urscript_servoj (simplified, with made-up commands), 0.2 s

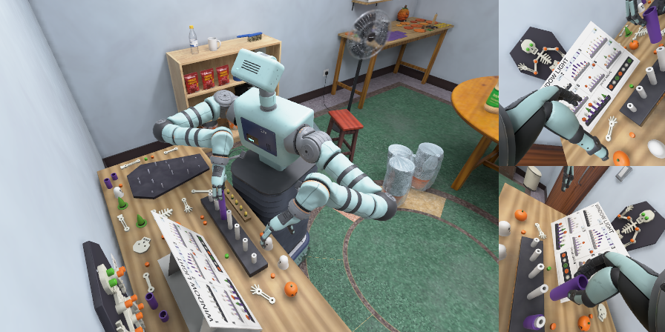R joints 93 30 -62 121 93 -113 114, 398 68 222, 0 -1 -100, 88 48 0, 21, tips 13 22 104, 20 55 106, 6 55 105. L joints 17 76 21 124 117 -101 43, 420 351 251, 0 0 -100, -91 42 0, 81, tips 13 10 103, 18 -89 104, 3 -90 105. Torso joints 210. Base. Camera 833 635 957, -55 -53 -65, -68 73 -2
right: servoj([1.6222, 0.5203, -1.0819, 2.1090, 1.6280, -1.9809, 1.9844])
right: rq_move(190)
right: set_thumb([0.013, 0.022, 0.104])
right: set_index([0.020, 0.055, 0.106])
right: set_middle([0.006, 0.055, 0.105])
left: servoj([0.2889, 1.3308, 0.3659, 2.1700, 2.0420, -1.7701, 0.7518])
left: rq_move(0)
left: set_thumb([0.013, 0.010, 0.103])
left: set_index([0.018, -0.089, 0.104])
left: set_middle([0.003, -0.090, 0.105])
set_torso([0.210])
set_base([0.000, 0.000, 0.0000])

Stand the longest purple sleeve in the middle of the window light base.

right: servoj([1.6609, 0.4641, -1.0905, 2.0840, 1.6450, -1.9906, 2.0134])
right: rq_move(200)
right: set_thumb([0.013, 0.024, 0.104])
right: set_index([0.019, 0.054, 0.105])
right: set_middle([0.005, 0.055, 0.105])
left: servoj([0.2911, 1.3313, 0.3635, 2.1703, 2.0414, -1.7693, 0.7528])
